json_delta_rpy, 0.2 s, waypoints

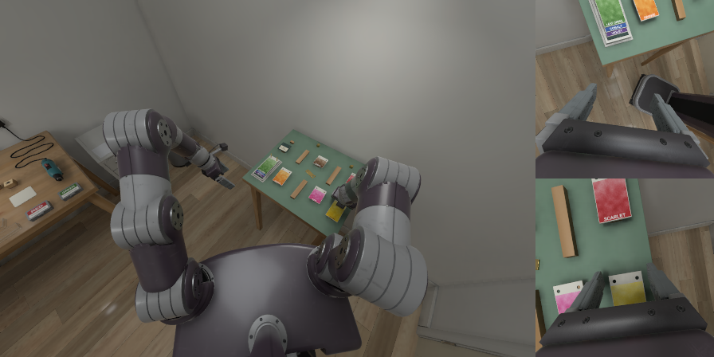R 344 -399 28, 30 -31 -90, -72 -70 0, 75. L 481 108 112, 2 -43 -90, -96 -26 10, 94. Base. Camera 13 -10 761, 56 -7 -83, -13 -99 0

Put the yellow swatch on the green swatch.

{"right": {"position": {"x": 0.2, "y": -0.2, "z": -0.2}, "grip": 0.37}, "left": {"position": {"x": 0.1, "y": 0.0, "z": 0.0}, "rotation": {"roll": 0.1, "pitch": 0.0, "yaw": 0.0}}, "base": {"forward": -0.1, "left": 0.2, "turn_left": 0.0}}
